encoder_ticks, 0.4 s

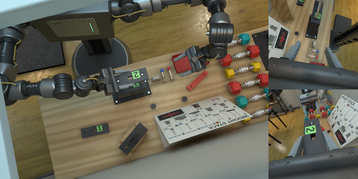R joints 104 4 -90 101 -21 9 -80, 398 237 358, -19 90 -40, 98 21 0, 56. L joints 34 101 -15 107 -83 49 -144, 345 486 287, 13 -63 -77, -98 -21 0, 72. Torso joints 696. Base. Camera 628 241 1311, -18 2 -98, 7 100 0
3227,2094,1027,3203,1811,2153,1143,56,2430,3192,1877,3271,1107,2610,409,72,696,0,0,2048

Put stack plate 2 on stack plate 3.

3215,2096,1021,3207,1818,2145,1132,46,2436,3193,1871,3273,1109,2611,411,72,696,0,0,2048
